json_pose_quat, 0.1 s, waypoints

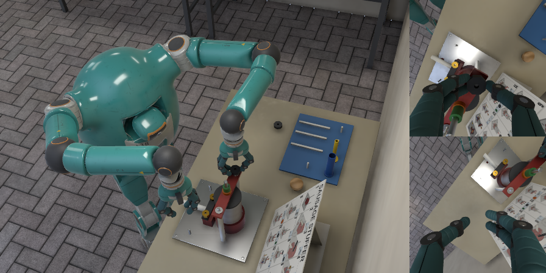R 545 -132 352, -1 0 -100, 26 96 0, 27, tips 0 -22 145, 12 22 147, -12 21 147. L 465 126 224, 0 0 -100, 53 85 0, 26, tips 0 21 145, 12 -22 147, -12 -23 146. Base. Camera 1176 -391 1463, -55 32 -77, 60 79 -10
{"right": {"position": [0.545, -0.132, 0.352], "rotation": [0.007, -0.134, -0.991, 0.001], "gripper": 0.027, "thumb": [0.000, -0.022, 0.145], "index": [0.012, 0.022, 0.147], "middle": [-0.012, 0.021, 0.147]}, "left": {"position": [0.465, 0.126, 0.224], "rotation": [0.001, -0.277, -0.961, 0.000], "gripper": 0.026, "thumb": [0.000, 0.021, 0.145], "index": [0.012, -0.022, 0.147], "middle": [-0.012, -0.023, 0.146]}, "base": [0.000, 0.000, 0.000]}

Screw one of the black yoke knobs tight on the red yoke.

{"right": {"position": [0.546, -0.132, 0.351], "thumb": [0.000, -0.023, 0.145], "index": [0.012, 0.021, 0.147], "middle": [-0.012, 0.022, 0.147]}, "left": {"position": [0.467, 0.124, 0.224], "rotation": [0.002, -0.689, -0.725, 0.000], "gripper": 0.011, "thumb": [0.000, 0.012, 0.142], "index": [0.012, -0.012, 0.144], "middle": [-0.012, -0.014, 0.144]}}
